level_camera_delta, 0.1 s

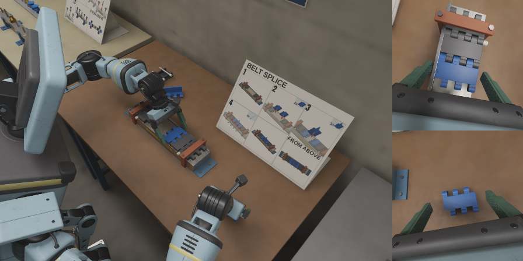R 109 849 419, 31 85 44, 82 0 -58, 110. L -88 843 701, 35 87 -35, -71 0 -71, 100. Base. Camera 1789, 0 76 65, 100 0 0

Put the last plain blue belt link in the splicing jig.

R501506501500501500500 L500495500500500500500 B500500500
